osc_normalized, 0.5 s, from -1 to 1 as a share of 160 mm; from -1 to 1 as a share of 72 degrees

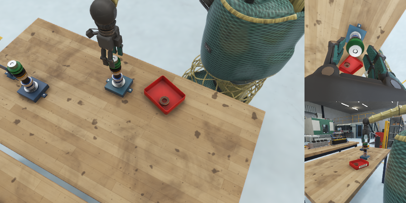R 701 0 222, 0 0 -100, -72 -69 0, 61. Camera 805 639 966, -20 -44 -87, -92 39 1

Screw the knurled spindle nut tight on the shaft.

[-0.002, 0.001, 0.252, 0.000, 0.000, 0.000, -0.09]
